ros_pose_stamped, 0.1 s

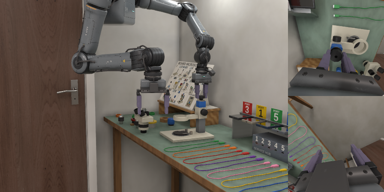R 269 -379 247, 0 0 -100, -96 -27 0, 94. L 428 204 217, 0 0 -100, -88 -47 0, 35. Base. Camera 511 -1732 528, -20 97 -16, 98 20 0
right_pose: {position: {x: 0.2691, y: -0.3795, z: 0.2474}, orientation: {x: 0.796, y: -0.606, z: -0.001, w: 0.001}}
right_gripper: {position: 0.0940}
left_pose: {position: {x: 0.4285, y: 0.2040, z: 0.2169}, orientation: {x: -0.858, y: 0.514, z: 0.002, w: 0.000}}
left_gripper: {position: 0.0355}
base: {forward: 0.0000, left: 0.0000, turn_left: 0.000}

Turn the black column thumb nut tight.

right_pose: {position: {x: 0.2693, y: -0.3797, z: 0.2476}, orientation: {x: 0.796, y: -0.605, z: -0.001, w: 0.001}}
left_pose: {position: {x: 0.4286, y: 0.2031, z: 0.2159}, orientation: {x: -0.717, y: 0.697, z: 0.000, w: -0.001}}
left_gripper: {position: 0.0260}
base: {forward: 0.0000, left: -0.0001, turn_left: 0.000}
